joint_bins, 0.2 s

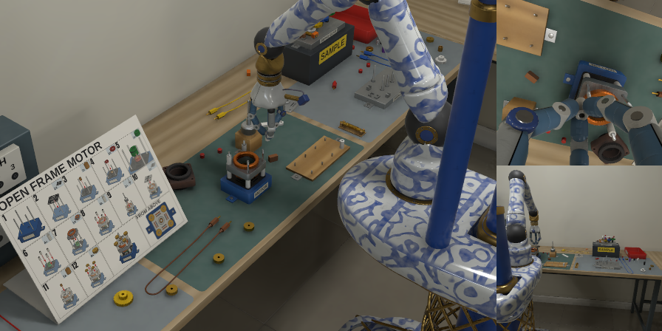R joints -17 22 -10 116 5 43 -73, 460 56 175, 0 0 -100, 24 97 0, 6, tips 0 -9 146, 11 6 146, -10 6 146. Torso joints 580. Base. Camera -449 1295 1257, 49 -62 -61, -79 -62 0

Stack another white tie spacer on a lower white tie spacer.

111 133 132 118 125 133 154 0 128 128 128 129 129 129 127 129 128 128 128 128 128
